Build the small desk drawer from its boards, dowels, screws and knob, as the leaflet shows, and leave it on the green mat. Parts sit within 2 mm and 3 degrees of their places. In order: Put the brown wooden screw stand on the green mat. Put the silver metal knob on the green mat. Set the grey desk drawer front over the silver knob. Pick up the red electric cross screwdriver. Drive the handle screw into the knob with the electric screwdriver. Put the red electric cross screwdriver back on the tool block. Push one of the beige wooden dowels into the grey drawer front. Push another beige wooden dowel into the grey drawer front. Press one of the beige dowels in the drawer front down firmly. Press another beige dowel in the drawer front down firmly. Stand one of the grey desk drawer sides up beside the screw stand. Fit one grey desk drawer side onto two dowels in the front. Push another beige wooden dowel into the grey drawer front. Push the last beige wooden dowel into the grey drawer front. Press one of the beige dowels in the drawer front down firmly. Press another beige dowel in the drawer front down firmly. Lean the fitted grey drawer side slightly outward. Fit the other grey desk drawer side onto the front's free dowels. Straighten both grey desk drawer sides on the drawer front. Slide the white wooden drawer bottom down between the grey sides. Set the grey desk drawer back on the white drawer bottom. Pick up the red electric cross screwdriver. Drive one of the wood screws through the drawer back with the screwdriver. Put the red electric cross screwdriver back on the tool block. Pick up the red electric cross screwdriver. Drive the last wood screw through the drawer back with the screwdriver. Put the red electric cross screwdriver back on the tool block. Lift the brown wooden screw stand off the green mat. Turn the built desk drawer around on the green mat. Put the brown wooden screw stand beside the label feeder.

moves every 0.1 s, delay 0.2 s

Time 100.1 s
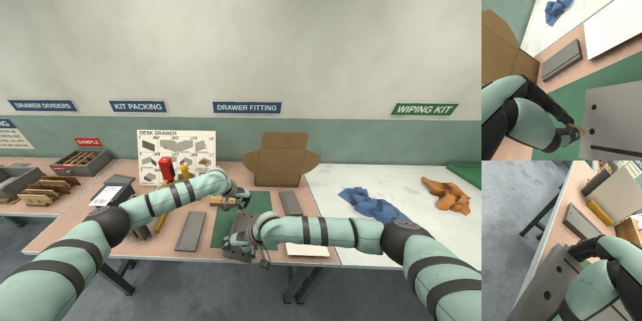C536 R498650317500600500405500530080t513483599i518593602m503593604e588587291 L503636354500600500411500454000t513471604i514455606m505463553e424585301

hold
Rt499504502m500495501 L501500499
L502505499
L502507499
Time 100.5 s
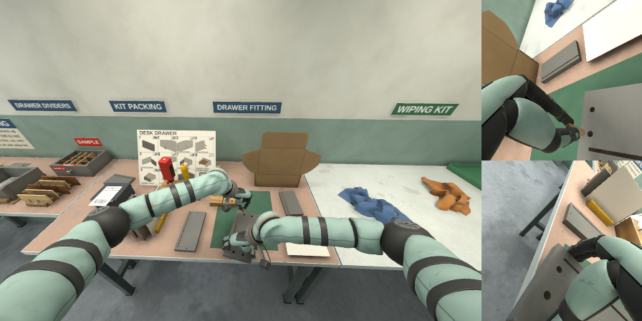C536 R498650317500600500405500530080t513483599i518593602m503592604e588587291 L504636353500600500411500454000t513471604i514455606m505462553e424585301

L501506499
L500504499
L500502499
hold
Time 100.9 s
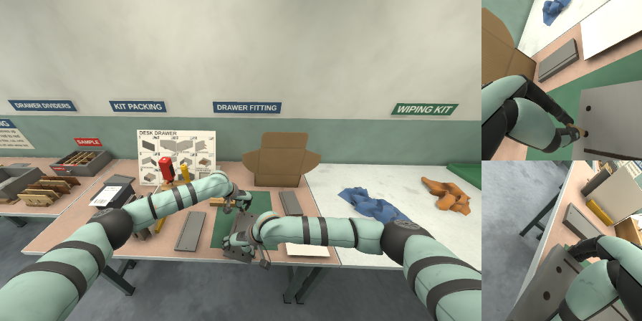C536 R498650317500600500405500530080t512482600i518592602m503592604e588587291 L504639354500600500411500454000t513471604i514455606m505462553e425587300

L500499498
hold
hold
hold
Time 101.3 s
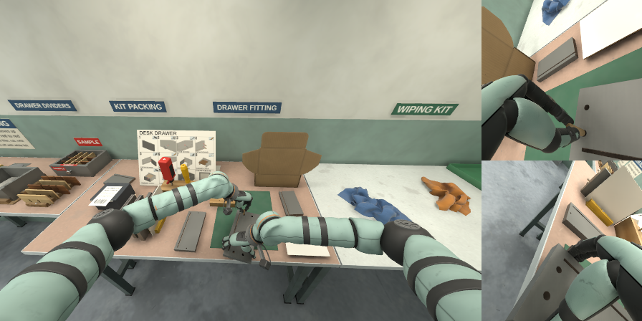C536 R498650317500600500405500530080t512482600i518592602m503592604e588587291 L505639353500600500411500454000t513471604i514455606m505462553e425587300

hold
hold
L500499500
hold
hold
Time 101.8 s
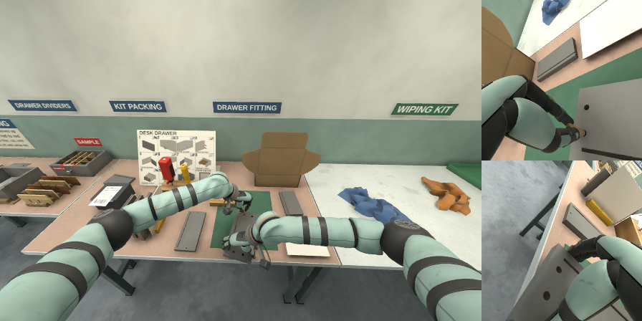C536 R498650317500600500405500530080t512482600i518592602m503592604e588587291 L504639353500600500411500454000t513471604i514455606m505462553e425587300

hold
L500499499
L501500499
L501500499
L500500499
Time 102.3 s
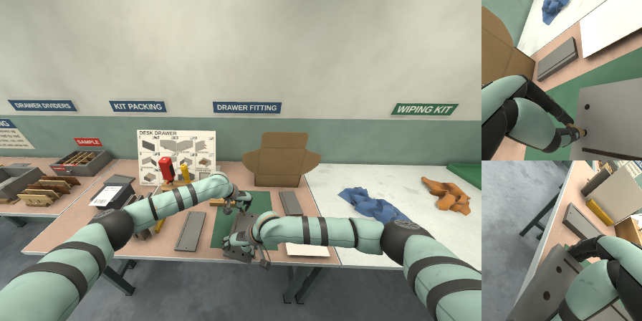C536 R498650317500600500405500530080t512482600i518592602m503592604e588587291 L505640354500600500411500454000t513471604i514455606m505462553e426587300

L500500499
L501500499
L500500500
hold
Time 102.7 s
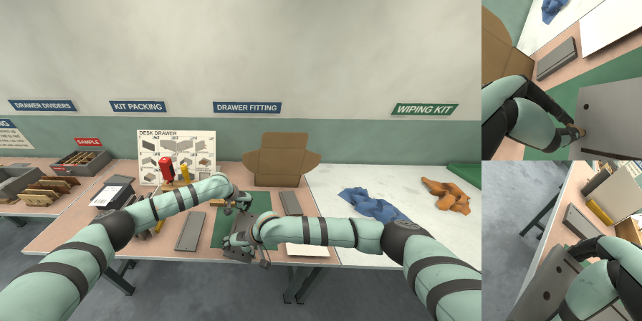C536 R498650317500600500405500530080t512482600i518592602m503592604e588587291 L505641354500600500411500454000t513471604i514455606m505462553e426588300

L500500499
L500500498
L500500498
L500501498
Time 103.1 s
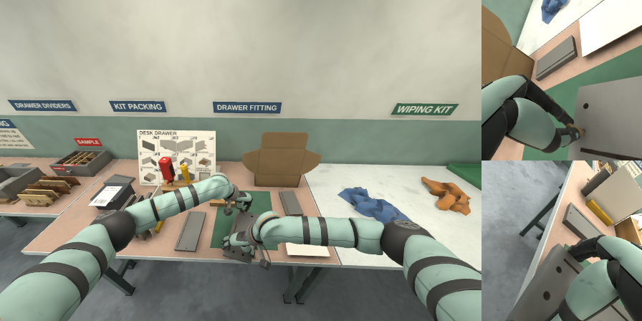C536 R498650317500600500405500530080t512482600i518592602m503592604e588587291 L505641354500600500411500454000t513471604i514455606m505462553e426588300

L500501499
L500501499
hold
hold
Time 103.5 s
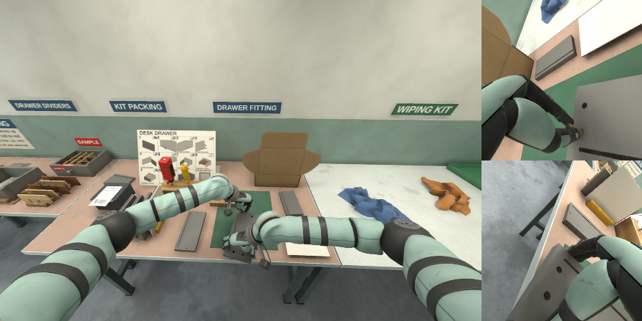C536 R498650317500600500405500530080t512482600i518592602m503592604e588587292 L505642354500600500411500454000t513471604i514455606m505462553e426588300

hold
L500498499
hold
L500499499
Rt498505501i501494503
L500498499
hold
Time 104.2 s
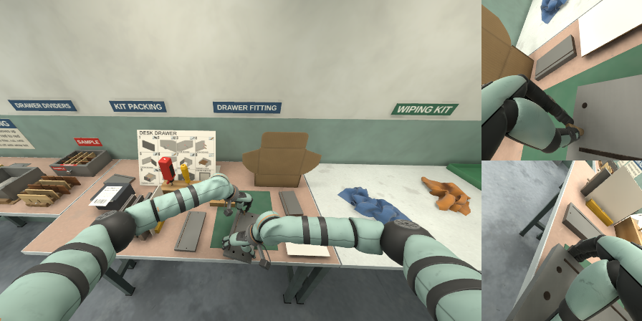C536 R498650317500600500405500530080t512482600i518593602m503592604e588587292 L505642354500600500411500454000t513471604i514455606m505462553e427588300

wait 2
Lt502494498i501505498
L500500499t500498500i500501500
L500501498t500501500i500499500
L500500498t500501500i500499500
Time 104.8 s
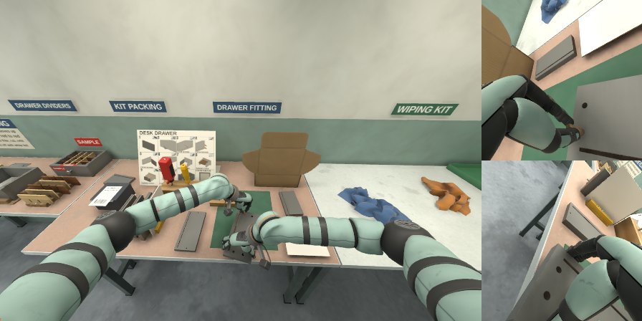C536 R498650317500600500405500530080t512483600i518594602m503592604e589587291 L505642354500600500411500454000t513471604i514455605m505462553e426588300

Lt500502500i500498500
Lt500502500i500497500
Lt500506500i499492500m500500502
Li499491500m500502503
Lt500503500m500501506
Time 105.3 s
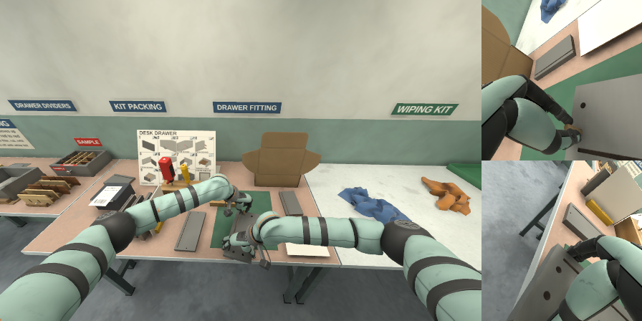C536 R498650317500600500405500530080t512483600i519594602m504592604e588587291 L505642354500600500411500454004t513474605i514453606m505462553e426589300

Rt500504501i499491502 Lt500499500m500500504
Lm500500502
Lt500499500m500500502
L499497500m500499503
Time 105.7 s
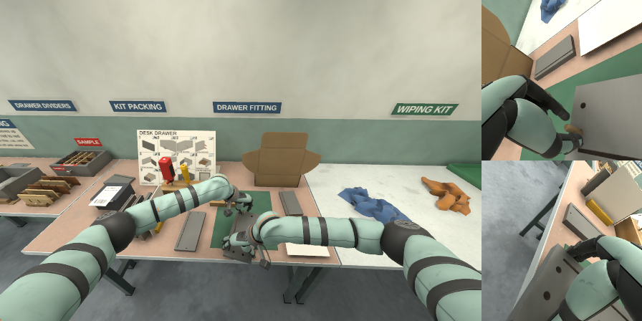C536 R498650317500600500405500530080t512483599i518593602m504592604e588587291 L505642354500600500411500454012t513478605i513444606m505464558e426589300

Ri500494503 L497490503m500499503
L493485508500498500500m500500502
L485491519500494500500
L477499530500492500500m500500501
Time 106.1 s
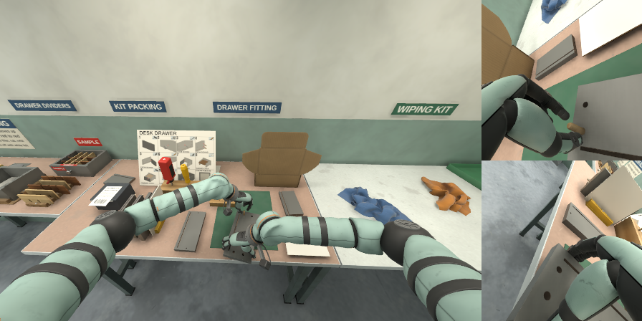C536 R498650317500600500405500530080t512483599i518593602m504592604e588587291 L504641355500600500411500454011t513477604i513444606m505463561e426588300

L474502534500491500500m500500501
L474504534500491500500
L474505534501491501500
L475505532501491501500
